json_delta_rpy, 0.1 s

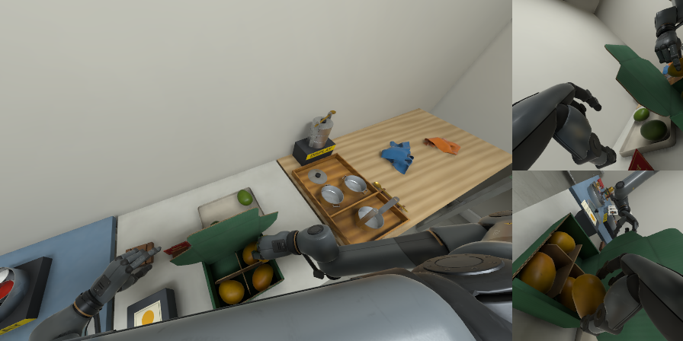R 287 -72 135, 40 15 -91, -7 99 13, 40, tips 18 9 124, 27 85 125, 6 45 63, -14 43 56. L 306 294 175, 58 -49 -65, -44 48 -76, 45, tips 17 -4 124, 27 -88 125, 6 -44 75, -13 -40 66. Base. Camera 125 -14 769, 62 -11 -77, -17 -98 0

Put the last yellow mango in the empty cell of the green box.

{"right": {"position": {"x": -3.9, "y": 22.5, "z": 0.2}, "rotation": {"roll": -1.1, "pitch": 0.0, "yaw": -2.6}, "grip": 0.26}}
